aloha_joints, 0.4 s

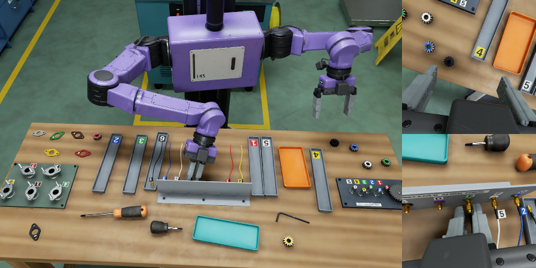R joints 107 33 74 113 -82 -114 120, 545 -138 37, 58 -34 -73, -15 -94 32, 14. L joints 105 86 108 128 -42 -122 85, 419 331 154, 37 0 -93, 0 -100 0, 94. Torso joints 565. Base. Camera 1093 -172 950, -62 7 -78, 12 99 0
[1.825, 1.496, 1.877, 2.233, -0.737, -2.125, 1.475, 1.00, 1.876, 0.574, 1.291, 1.967, -1.427, -1.986, 2.087, 0.15, 0.565, 0.000, 0.000, 0.000]

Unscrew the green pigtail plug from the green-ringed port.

[1.821, 1.498, 1.877, 2.235, -0.742, -2.121, 1.473, 1.00, 1.519, 1.184, 1.544, 2.235, -2.082, -0.846, 2.052, 0.15, 0.566, 0.000, 0.000, 0.000]
